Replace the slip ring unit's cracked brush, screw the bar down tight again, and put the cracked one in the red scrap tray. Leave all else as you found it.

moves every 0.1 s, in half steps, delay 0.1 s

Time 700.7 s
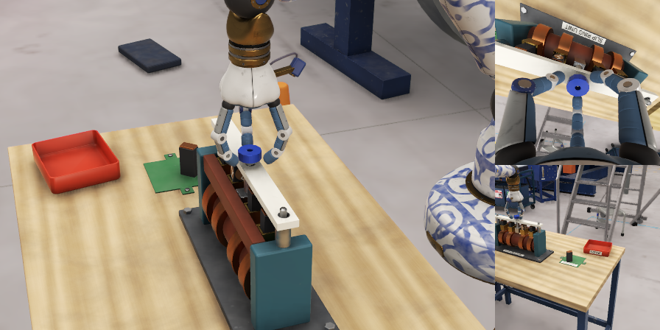C530 R500652526500600500502500400045t500469646i527515646m473515647e573587563

R500500500500614500500
R498500499500614500500
R500498500499614502500
R500500500497614501500
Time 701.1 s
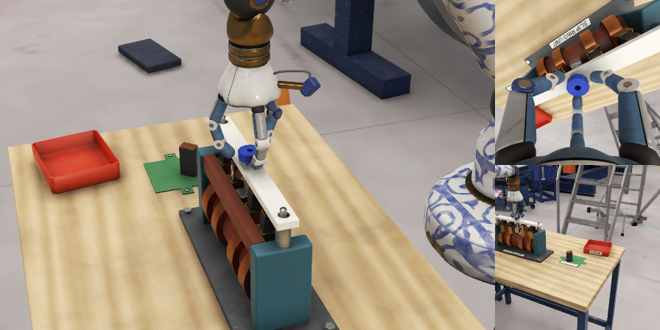C530 R500652526500600500427500432045t500469646i527515646m473515647e574587560

R502500501497614501500
R500500500500614500500
R500498500500614500500
R500500500500616500500
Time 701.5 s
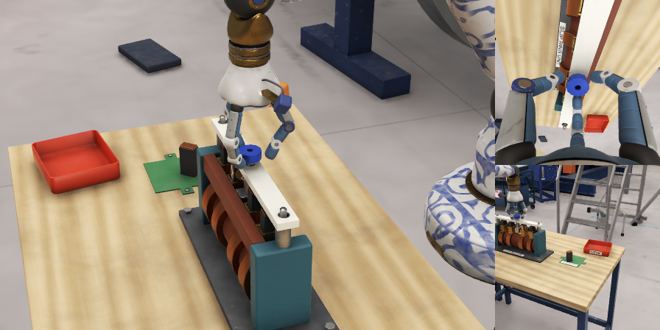C530 R500652526500600500400500508045t500469646i527515646m473515647e575587557

R500500500499614502500
R500500500499614502500
R502498501497614501500
R502498501498614499500
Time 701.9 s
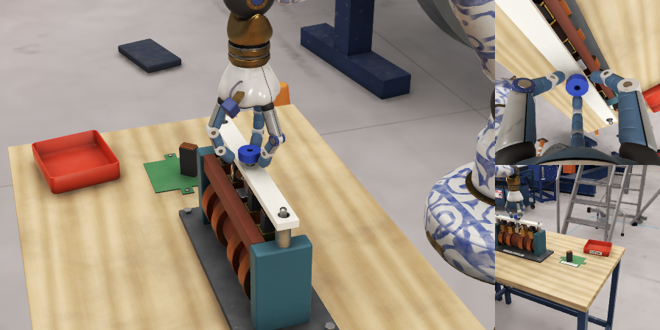C530 R500652526500600500440500580045t500469646i527515646m473515647e576587554

R500500500500614500500
R500500500500616500500
R500500500499616502500t500501500i499499500m501499500
R500498500499614502500t500507500i494497500m506497500
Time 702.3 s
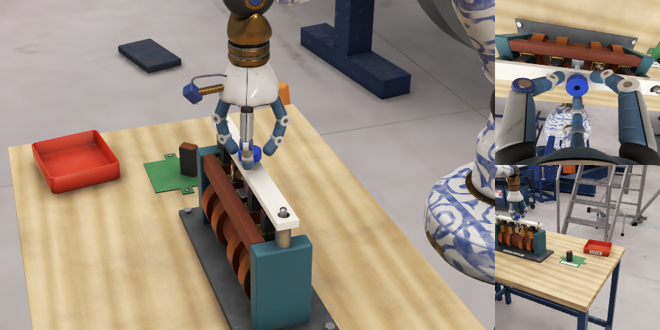C530 R500652526500600500529500596045t500469646i527515646m473515647e578587550

R501500498500610500500t500503500i498499500m502499500
R500500500500576500500t500505498i492496497m508496497
R500500500500532500500t500502500i497499500m503499500
Rt500503501i497498501m503498501
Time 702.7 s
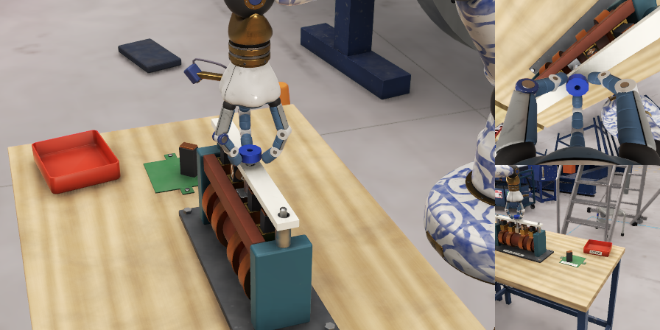C530 R500652526500600500580500560036t500474646i522513646m478513646e578588548

R500500500500500500500t500502500i497498499m503498499
R500500500500496500500t500507497i490494495m510494495
R500498500500462500500t500509495i487493493m513492493
R500496500500418500500i488494494
